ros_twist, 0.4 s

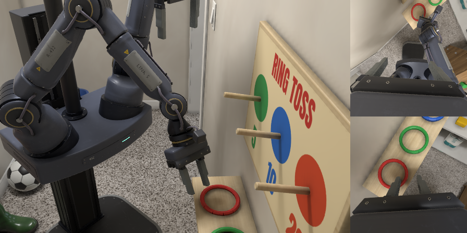R 526 20 929, 48 -9 -87, -17 -98 0, 42. L 356 127 1291, 0 0 -100, 0 -100 0, 110. Camera 910 -487 1553, -57 62 -54, 74 68 0

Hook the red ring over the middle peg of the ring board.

right_twist: {linear: {x: 0.029, y: 0.003, z: -0.056}, angular: {x: -0.02, y: -0.02, z: -0.02}}
right_gripper: {position: 0.042}
left_twist: {linear: {x: 0.000, y: 0.000, z: 0.000}, angular: {x: 0.00, y: 0.00, z: 0.00}}
left_gripper: {position: 0.110}
